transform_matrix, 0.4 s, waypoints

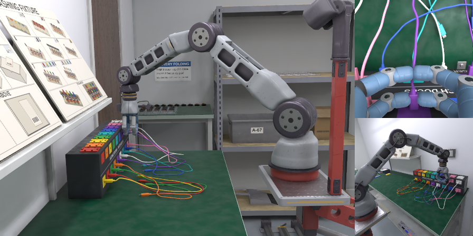R 882 -313 116, 1 2 -100, 1 100 2, 0, tips 18 -7 131, 18 6 131, -18 11 129, -18 -12 129. Base. Camera 656 1373 476, 2 -99 -17, -100 -1 -2
matrix: -1.000 0.007 0.007 0.882 0.007 1.000 0.017 -0.313 -0.007 0.017 -1.000 0.116; gripper: 0.000; thumb: 0.018 -0.007 0.131; index: 0.018 0.006 0.131; middle: -0.018 0.011 0.129; ring: -0.018 -0.012 0.129
base: 0.000 0.000 0.000

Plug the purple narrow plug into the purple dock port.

matrix: -1.000 0.015 0.007 0.882 0.015 1.000 0.009 -0.313 -0.007 0.010 -1.000 0.118; gripper: 0.029; thumb: 0.019 -0.023 0.132; index: 0.018 0.023 0.130; middle: -0.018 0.023 0.130; ring: -0.018 -0.023 0.130
